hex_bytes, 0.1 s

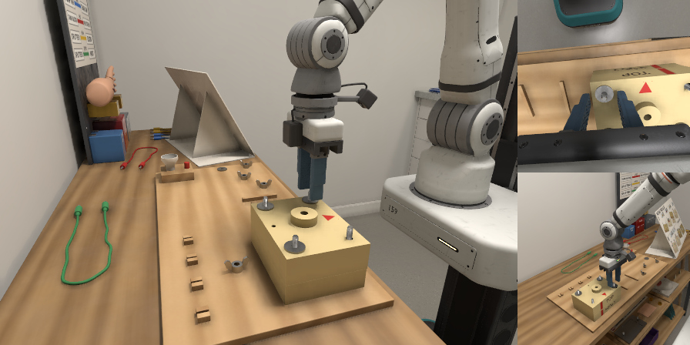R 85 219 513, 1 100 0, 29 0 -96, 37. Camera 328, 0 35 94, 100 0 0

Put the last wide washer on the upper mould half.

7E778C7D47FF7FD855A8B
